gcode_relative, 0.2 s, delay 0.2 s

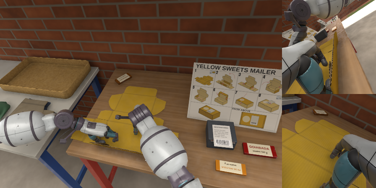R 790 -70 23, -2 20 -98, 99 11 0, 58, tips 20 4 153, 21 110 155, 9 54 91. L 650 37 22, 8 -30 -95, -21 93 -31, 25, tips 24 -27 133, 25 -91 135, 9 -54 93. Base. Camera 239 -357 835, 66 28 -69, 28 -95 -12

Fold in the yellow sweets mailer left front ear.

T1 G91 G1 X0.0 Y0.0 Z0.0 A0.0 B0.0 C0.0 S58.8
T2 G91 G1 X9.6 Y7.0 Z5.5 A0.0 B0.0 C0.0 S26.1
T2 M100 (thumb) 0.5 1.9 0.1
